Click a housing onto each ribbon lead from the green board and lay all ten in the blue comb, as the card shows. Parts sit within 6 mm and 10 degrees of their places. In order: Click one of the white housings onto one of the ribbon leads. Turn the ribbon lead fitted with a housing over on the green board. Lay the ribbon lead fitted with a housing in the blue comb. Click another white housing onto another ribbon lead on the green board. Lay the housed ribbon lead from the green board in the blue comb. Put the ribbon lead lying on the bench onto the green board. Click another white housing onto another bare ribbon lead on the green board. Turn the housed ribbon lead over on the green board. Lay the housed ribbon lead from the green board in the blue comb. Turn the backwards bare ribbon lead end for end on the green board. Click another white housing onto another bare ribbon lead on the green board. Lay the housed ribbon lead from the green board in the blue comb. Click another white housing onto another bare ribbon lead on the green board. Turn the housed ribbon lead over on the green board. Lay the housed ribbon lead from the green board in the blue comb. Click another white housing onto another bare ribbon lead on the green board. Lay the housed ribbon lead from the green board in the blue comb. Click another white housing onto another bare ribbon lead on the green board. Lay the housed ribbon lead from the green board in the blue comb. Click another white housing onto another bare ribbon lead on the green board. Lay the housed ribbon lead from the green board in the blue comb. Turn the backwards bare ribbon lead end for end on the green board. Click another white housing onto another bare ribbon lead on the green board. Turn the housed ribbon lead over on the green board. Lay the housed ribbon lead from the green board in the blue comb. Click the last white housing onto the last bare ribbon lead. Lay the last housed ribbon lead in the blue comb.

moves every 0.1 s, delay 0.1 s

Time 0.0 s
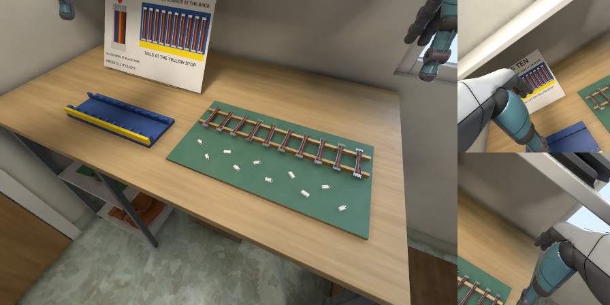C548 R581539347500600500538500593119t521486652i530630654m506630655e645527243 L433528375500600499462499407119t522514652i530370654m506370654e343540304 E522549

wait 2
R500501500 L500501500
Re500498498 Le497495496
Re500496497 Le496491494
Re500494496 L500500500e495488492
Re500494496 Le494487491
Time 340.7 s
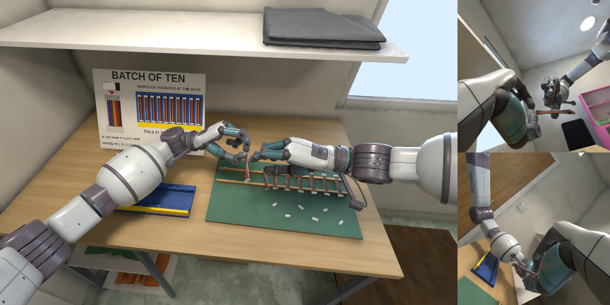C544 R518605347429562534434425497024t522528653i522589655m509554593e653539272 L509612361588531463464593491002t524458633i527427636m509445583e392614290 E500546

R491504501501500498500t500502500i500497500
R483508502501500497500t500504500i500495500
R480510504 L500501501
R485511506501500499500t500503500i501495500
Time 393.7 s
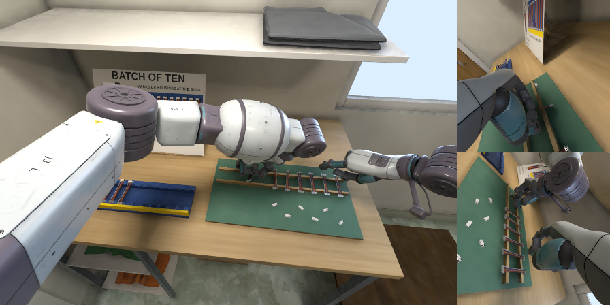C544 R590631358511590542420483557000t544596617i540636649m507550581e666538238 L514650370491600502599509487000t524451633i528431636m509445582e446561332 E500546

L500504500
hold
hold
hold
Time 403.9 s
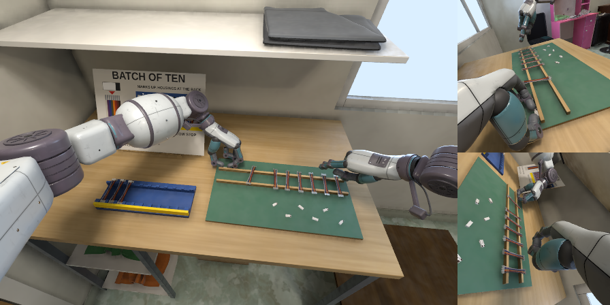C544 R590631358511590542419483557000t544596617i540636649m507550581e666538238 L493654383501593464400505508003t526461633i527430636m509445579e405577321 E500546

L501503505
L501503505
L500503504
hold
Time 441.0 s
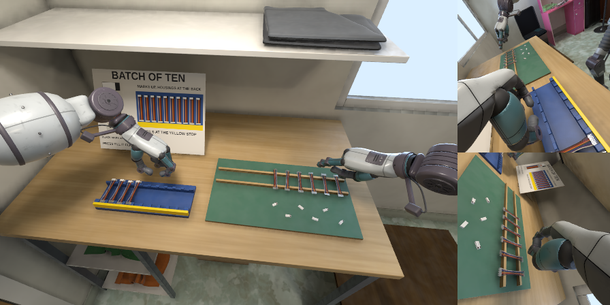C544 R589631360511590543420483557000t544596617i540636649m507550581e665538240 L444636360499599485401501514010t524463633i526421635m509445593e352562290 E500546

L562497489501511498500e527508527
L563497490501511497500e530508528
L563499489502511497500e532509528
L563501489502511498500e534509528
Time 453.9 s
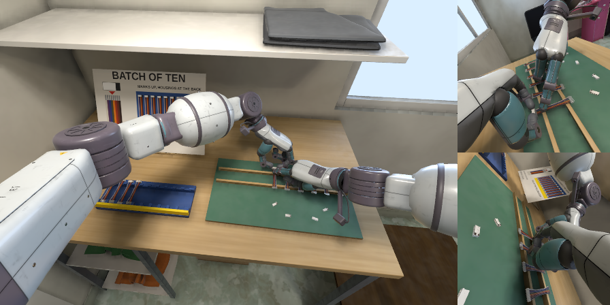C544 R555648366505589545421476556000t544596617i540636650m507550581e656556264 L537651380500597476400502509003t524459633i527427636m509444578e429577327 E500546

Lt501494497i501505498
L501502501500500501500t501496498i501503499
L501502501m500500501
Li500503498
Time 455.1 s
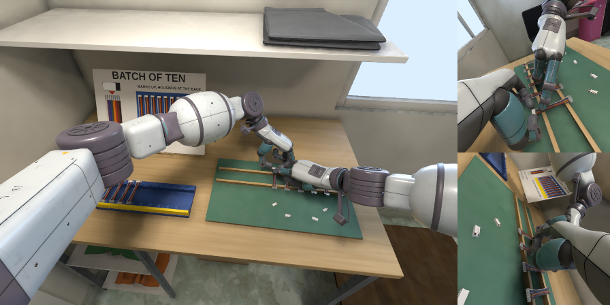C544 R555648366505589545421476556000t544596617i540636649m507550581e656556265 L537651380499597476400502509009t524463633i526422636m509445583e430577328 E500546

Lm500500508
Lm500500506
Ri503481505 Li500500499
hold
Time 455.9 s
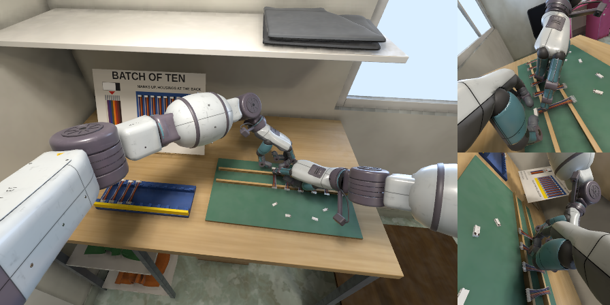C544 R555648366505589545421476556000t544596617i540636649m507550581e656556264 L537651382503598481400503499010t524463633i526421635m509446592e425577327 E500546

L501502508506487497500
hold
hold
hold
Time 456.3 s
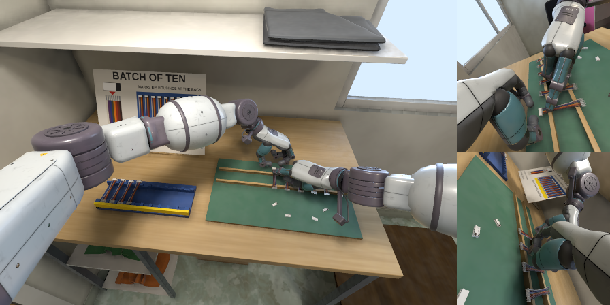C544 R555648366505589545421476556000t544596617i540636650m507550581e656557265 L537652384507599487401506488010t524463633i526421635m509446592e420576326 E500546

hold
R502516500i503482505 L500503502t500499500i500501500
L500504502t500496500i500504500
R502517500i504482504 L500505501t500495500i500505500
L500504502i501505500
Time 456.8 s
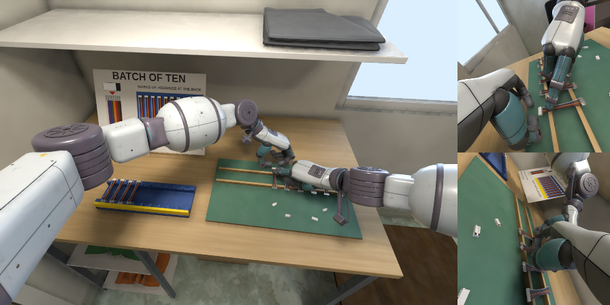C544 R555648366505589545421476556000t544596617i540636650m507550581e656557265 L537652384507599487401506488006t524461633i526423635m509446592e420577326 E500546

R502517500 L500505502500500499500t500497500i501505500
R502517500 L500504502t500498500i501505500
R501517500 L499504501t500497500i500505500
R501518500i504480505 L500502501t500497500i500505500
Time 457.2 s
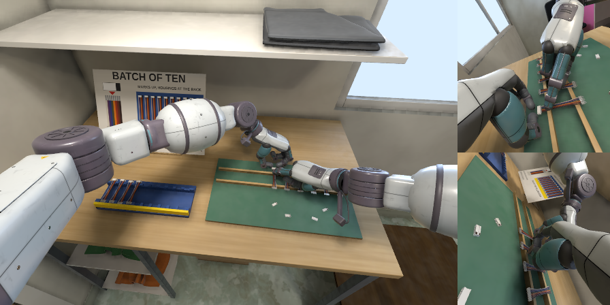C544 R556649366505589546421475556000t544596617i540637649m507550581e656557264 L537654384508599487401507488000t524457633i527429635m509446592e419578326 E500546

Lt500496500i500505500
Ri504480506 Lt500496500
L500502502t500496500
Ri504479506 Lt500496500
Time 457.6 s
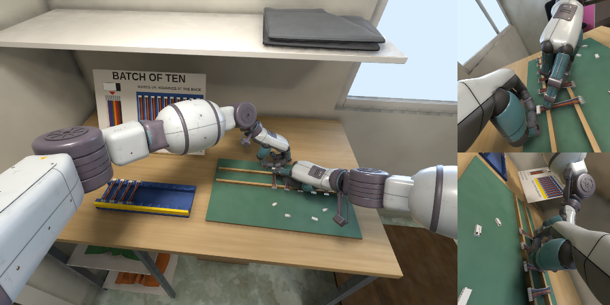C544 R555649366504589546421475556000t544596617i540637649m507550581e656557264 L537654384508599487401507488000t524453633i528434635m509446592e419578326 E500546

Lt500499500
Lt500499499i500503499m500500499
Lt500499499m500500497
Ri504478506 Lm500500496
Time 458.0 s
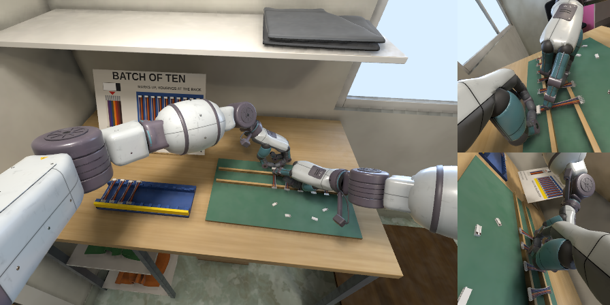C544 R556649366504589546421475556000t544596617i540637649m507550581e656557264 L537654384508599487401507488000t524452633i528435636m509446592e419578326 E500546

Lm500500496
Lt500498499m500500497
Ri505478506 Lm500500497
hold
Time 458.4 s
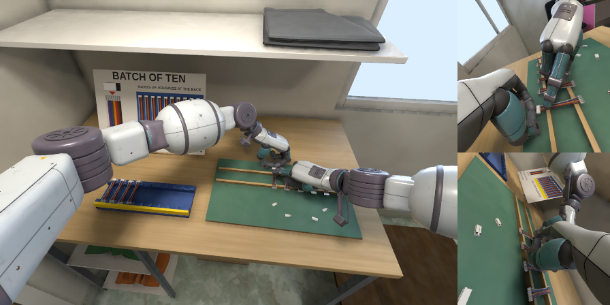C544 R555649366504589546421475556000t544596617i540637649m507550581e656557264 L537654384508599487401507488000t524452633i528435636m509446587e419578326 E500546

Ri505478506
Ri505477506 L501503501t501498499
R502517501 L501503500
R502517502 L500503497
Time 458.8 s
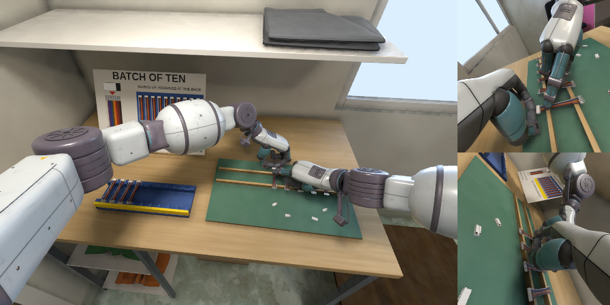C544 R555649366504589546421475556000t544596617i540637649m507550581e656557264 L537654383508599487401507488000t524452633i528435636m509446586e419578325 E500546

R502518502 L500503497
R502518503 L500504497t501497499
L501504497500500500500t501495497i501505497m500500499
Lt502493497i501507496m500500497
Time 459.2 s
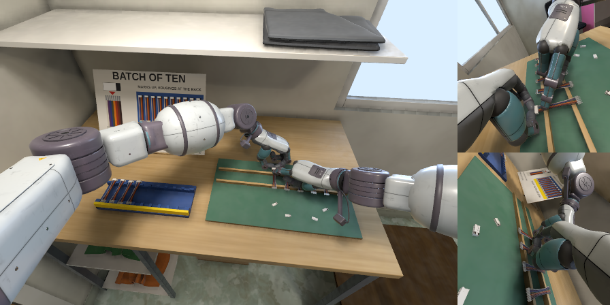C544 R555649366504589546421475555000t544596617i541636650m507550581e656557264 L537654382508599487401507488000t523451633i528435636m509446585e418578325 E500546

Ri503478505 Lm500500496
Lm500500496
Ri502479505 Lm500499497
L501503498m500499498
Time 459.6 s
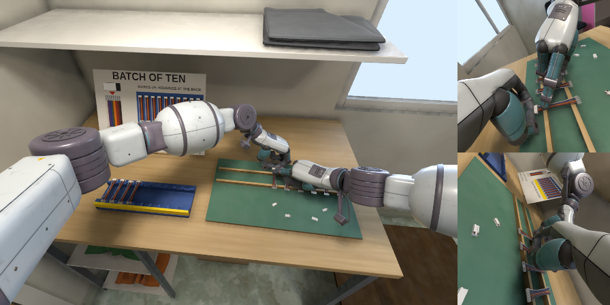C544 R555649366503589546421474555000t544596617i541635650m507550581e656557264 L537654382508599487401507487000t523450632i528435635m509445581e418578325 E500546

R502518503 L501503497m500499498
L501503496
Ri502480505
Ri502481505
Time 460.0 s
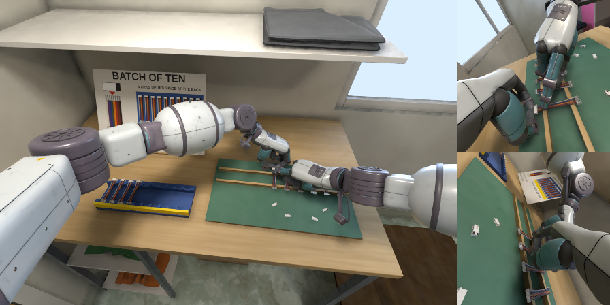C544 R555649366503589546420474555000t544596617i541635650m507550581e656557264 L537654382508599487401507487000t522450632i528435635m509444579e418578325 E500546

hold
hold
R503518503i502482505 L501503496
R503518504 L501503495
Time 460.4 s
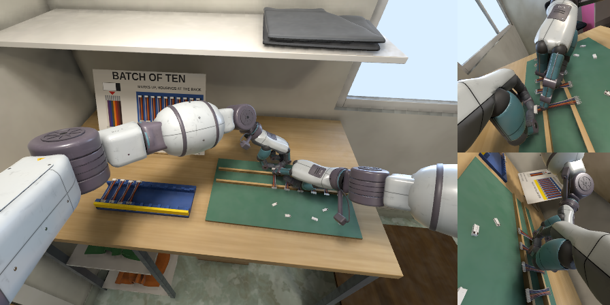C544 R555649366503589546420474555000t544596617i541635650m507550581e656557264 L537654382508599487401507487000t522450632i528435635m509444579e417578325 E500546

Ri501482505
Ri501482505
hold
Ri501483505
R503518503 L501503497i501506497
R502518500i500483505 L502502501t503499499i501501498m500500503
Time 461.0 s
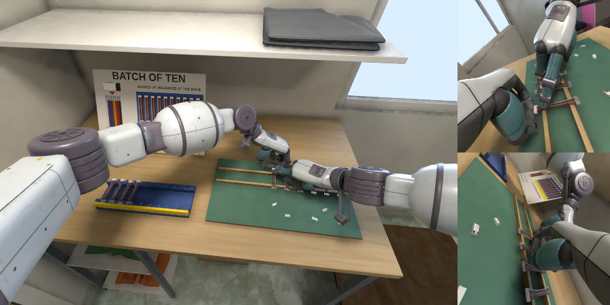C544 R555649367503589546420474554000t544596617i541635650m507550581e656557265 L537654382508599487401507487000t522450632i528435635m509444579e417578325 E500546

R502518498 L502500505t502507501i499492499m500500507
R502517498 L502498507t501513503i498486500m500503510
R502517500 L501498508499501500500m500502510
Ri504481505 L501500506492508501500t500508500m500500507
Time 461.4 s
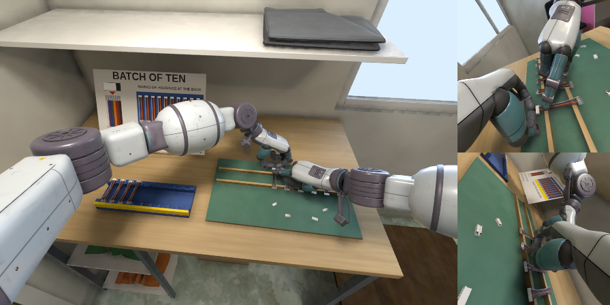C544 R555649366504589546420475555000t544596617i538637649m507550581e656557264 L537653383508599487401507488002t524458634i527425635m509447587e419578326 E500546

L502503503484515502500
L504504501480518501500t500501499
Ri505481505 L503504497485513501500
L501502493492506501500e516498502
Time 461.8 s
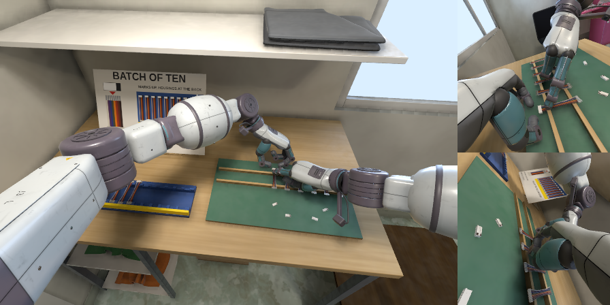C544 R555649366504589546421475556000t544596617i538637649m507550581e656557264 L537653383503594466400506506010t524463633i526421635m509446592e438580327 E500546

Ri505480506 L498502493
L497501495
Ri505479506 L499502498
hold
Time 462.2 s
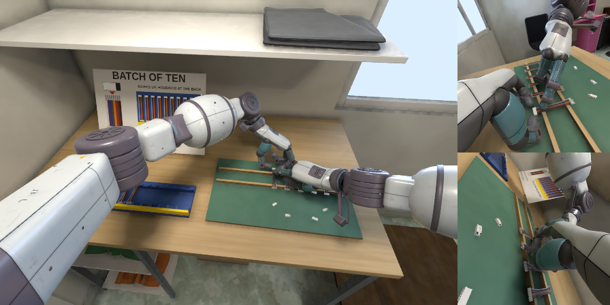C544 R556649366505589546421475556000t544596617i539637649m507550581e656557264 L537653379502593463400505508010t524463634i526421635m509446593e436580327 E500546

L502503501
Ri505479506
hold
hold
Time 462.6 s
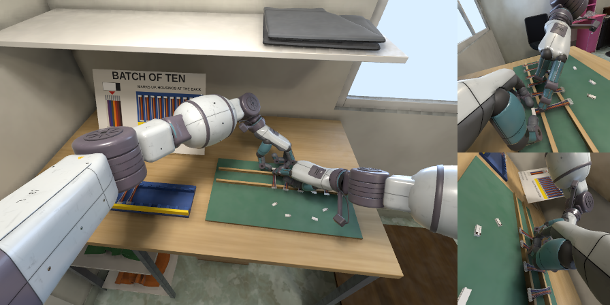C544 R555649366504589546421475556000t544596617i539637649m507550581e656557264 L537653379501593463400505508010t524463634i526421635m509446593e436580327 E500546

Lt500499500i500501500
Lt501495500i501504500
Ri505478505 L500502502500501500500t501494500i501505500
Lt500500499i500505500
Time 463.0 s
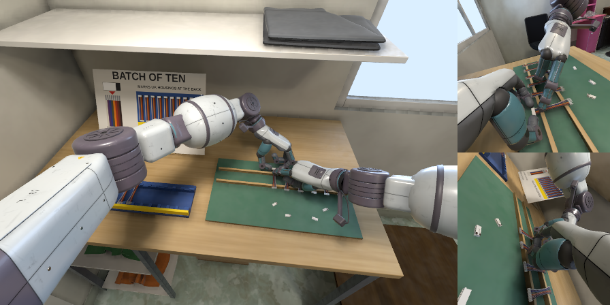C544 R555649366504589546421475556000t544596617i540637650m507550581e656557264 L537653379501593463400505508007t524462634i527423636m509446593e436580327 E500546

Li500505500
Lt500499499i500501499
Lt501495498i501502498m500500498
Lt501493498i501503497m500501496
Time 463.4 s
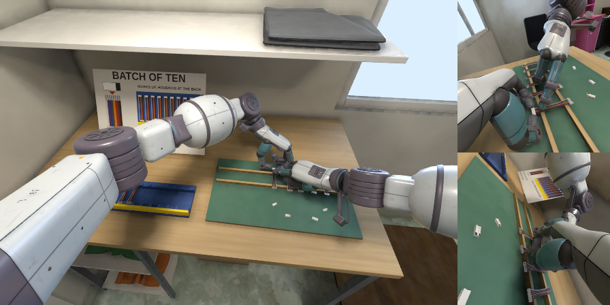C544 R555649366504589546421475556000t544596617i540637649m507550581e656557264 L537653379501593463401505509006t524462633i527426635m509446592e436580327 E500546

hold
Ri505478506 Lt501494498i501505498m500500496
L501501503m500500496
Lm500500496
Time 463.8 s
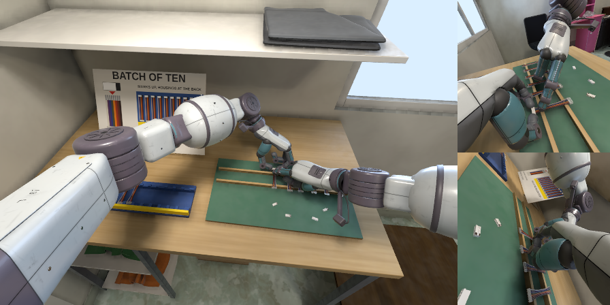C544 R555649366504589546421475556000t544596617i540636649m507550581e656557264 L537653379501593463401505509003t524460633i527427635m509446587e437580327 E500546

Lm500500496
Lt501495499i500503499m500500496
Lt501497499i500501500m500500496
Lt500498500m500499498
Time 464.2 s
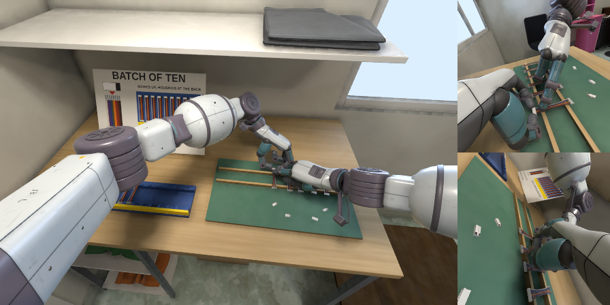C544 R555648366504589546421475556000t544596617i540636649m507550581e656557264 L537652379501593463401505509003t524460633i527427635m509446582e437579327 E500546

Lt500499500i500501500m500500501
Lt500500499i500500499m500500503
Lt500500499
Lt500501499i500499499m500500501
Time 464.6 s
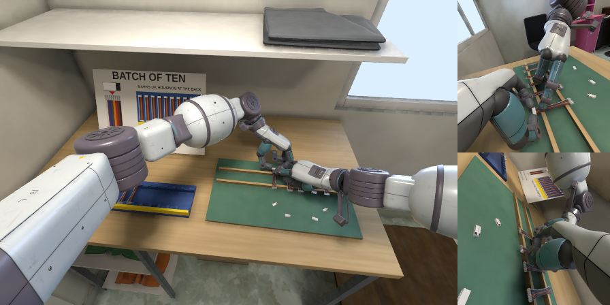C544 R555648366504589546421475556000t544596617i540637649m507550581e656557264 L537652379501593463401505509005t524461634i527426635m509446583e437579327 E500546

Li500499500
Ri504477506 Lt500503500i500497500
hold
hold
Lt501500500i499498500m500500504
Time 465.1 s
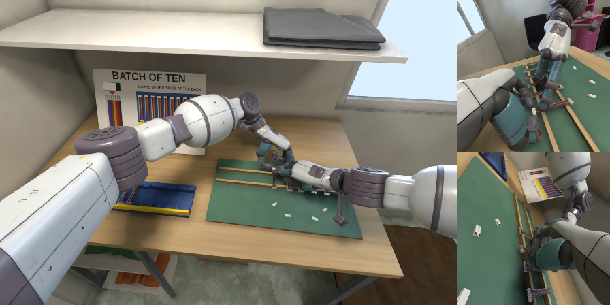C544 R555648366504589546421475556000t544596617i540636649m507550581e656557264 L537652379501593463401505509009t524464633i527423635m509446584e437579327 E500546

R502517500 Lt500499500m500500507
R500515501 Lm500500507
R499512502 Lt500499500m500500505
R497508504 L500501501
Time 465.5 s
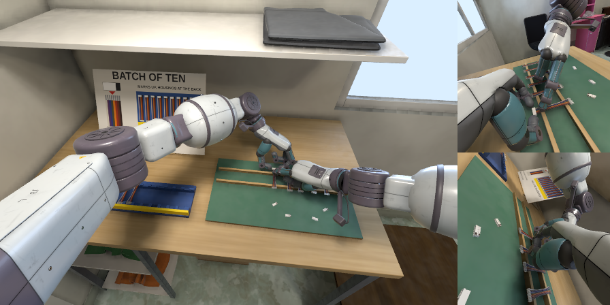C544 R555648366505589546421475556000t544596617i540635650m507550581e656557265 L537652379501593463401505509009t524464633i526421635m509446591e437579327 E500546

R495504505 L500500500
R493500506 L500500500
R492496506i502483503
R495491504
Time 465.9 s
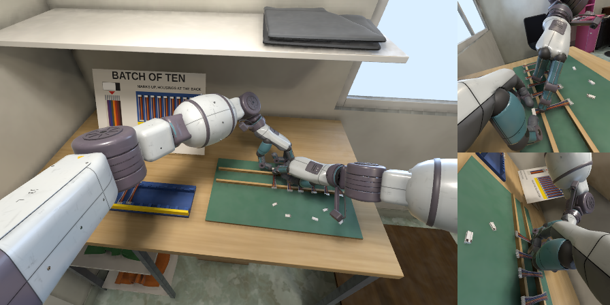C544 R553645367507589544421478557000t544596617i543623654m507550581e654555268 L537652379501593463401505509009t524463633i526421635m509446592e436579327 E500546

R499485501i501492501 Li500499500m500499501
R510479497i501499500e505479496
R520476493i499510498e510476485
R530474489i498513498
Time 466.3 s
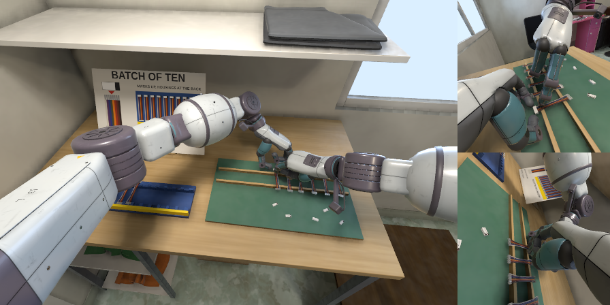C544 R554638367510590543420482557000t544596617i544615655m507550581e656548266 L537652378501593463401505509010t524463633i526421635m509445593e436579326 E500546

R533476487i495515497
R523484491i497514496
hold
hold
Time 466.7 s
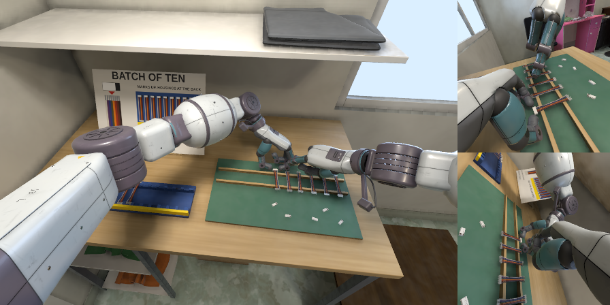C544 R565630363511590543420482557000t544596617i540633651m507550581e660543257 L537652379501593463401505509010t524463633i526420635m509445593e436579327 E500546

hold
hold
hold
L501500498
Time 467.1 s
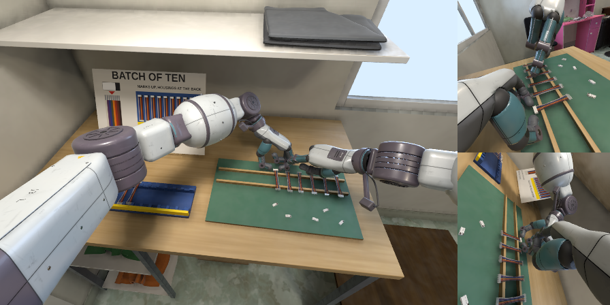C544 R565630363511590542420483557000t544596617i540636650m507550581e660542257 L537652379501593463401505509010t524463633i526420635m509445593e436579326 E500546

L501500497
R500501500 L500500498
hold
hold
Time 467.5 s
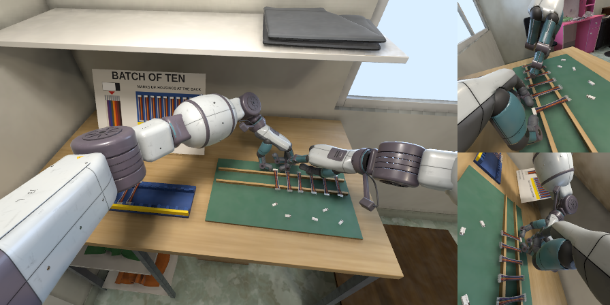C544 R565630363511590542420483557000t544596617i540636650m507550581e660542257 L537652378501593463401505509010t524463633i526420635m509445593e435579326 E500546

hold
R511493495 L501501499498498500500
R520487491 L501501499496496501500
R517489492 L501500498496495501500
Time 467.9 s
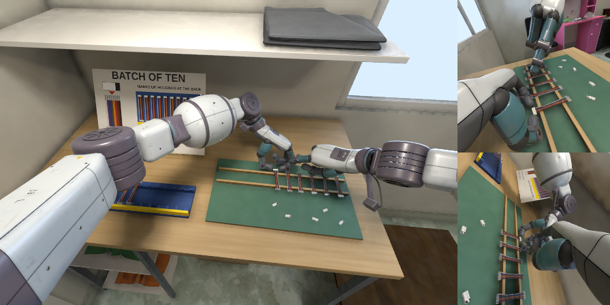C544 R569628361511590542420483557000t544596617i540636650m507550581e662541252 L537652377502592460400504506010t524463633i526420635m509445593e436580326 E500546

R507496497 L502500498497495501500
L501501500498496500500
L500502501
hold
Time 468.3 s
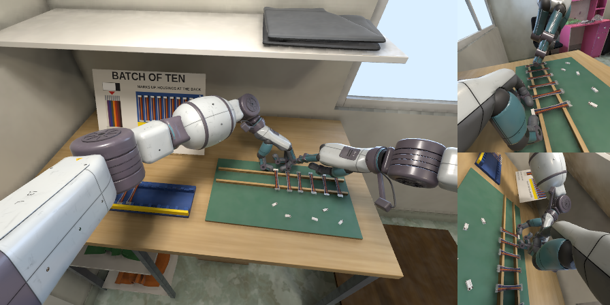C544 R570627361511590542420483557000t544596617i540636650m507550581e663540250 L538652377503591458400504501010t524463633i526420635m509445593e435580326 E500546

hold
hold
hold
Lt500497500i500503500
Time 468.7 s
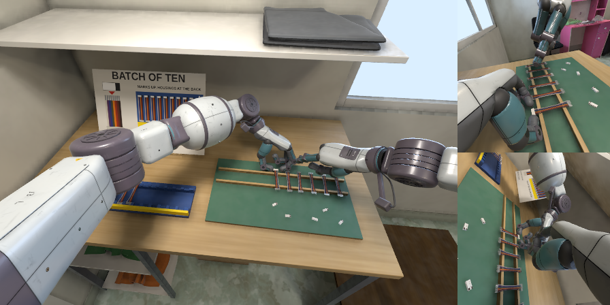C544 R570627361511590542420483557000t544596617i540636650m507550581e663540250 L538652377503591458400504501010t524463633i526420635m509445593e435580326 E500546

L499499501500501500500t500495500i500504500
Li500504500
Lt500497500i500504500
Lt500501500i500501500
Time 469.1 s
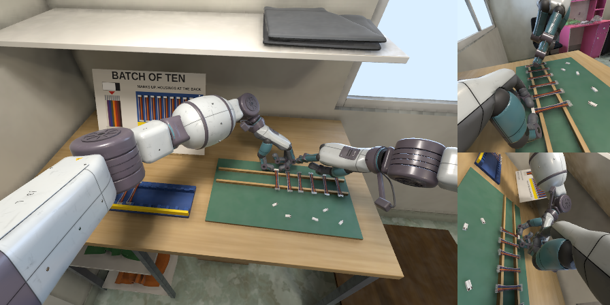C544 R570627361511590542420483557000t544596617i540636650m507550581e663540250 L537652377503591458400504502004t524459633i527425635m509445593e435580326 E500546

Lt500501499m500500499
Lt500498498i500503498m500501496
Lt501496498i501504498
Lt501496499i501504499m500500496
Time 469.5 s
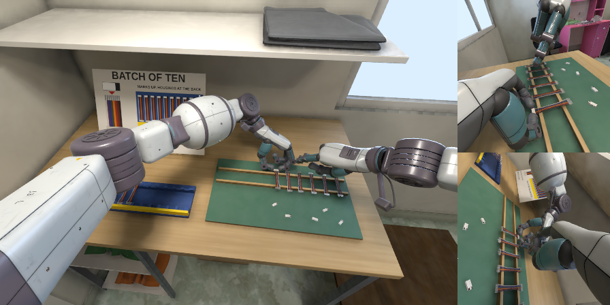C544 R570627361511590542420483557000t544596617i540636650m507550581e663540250 L537652377503591458400504502002t524459632i527426634m509446590e435580326 E500546

Li501504499m500500496
Lt500495499m500500496
Li500505498m500500496
Lm500500496
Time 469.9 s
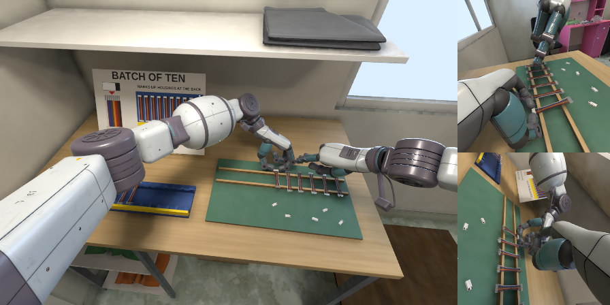C544 R570627361511590542420483557000t544596617i540636650m507550581e663540250 L537652377503591458400504502002t524458633i527426635m509446585e435580326 E500546

Lt501495498m500500496
hold
Lt501494498m500499497
hold
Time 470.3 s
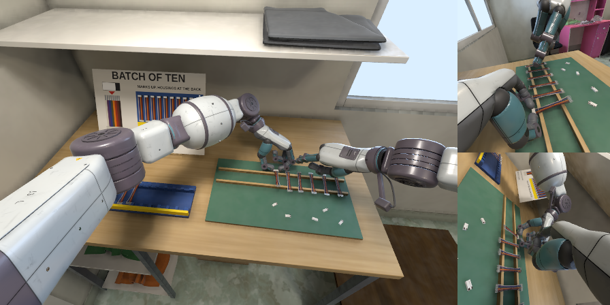C544 R570627361511590542420483557000t544596617i540636650m507550581e663540250 L537652377503591458400504502002t524458633i527426635m509446581e435580326 E500546

hold
hold
L500497500
L500492500
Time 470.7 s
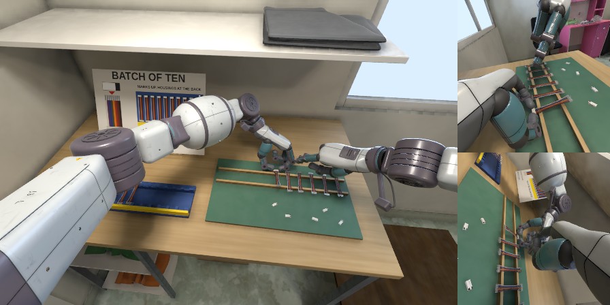C544 R570627361511590542420483557000t544596617i540636650m507550581e663540250 L537652377503591458400504502002t524458633i527426635m509445580e435580326 E500546

L500484501
L500478500e492488504
L499475500e491486505
L499476500e492487504
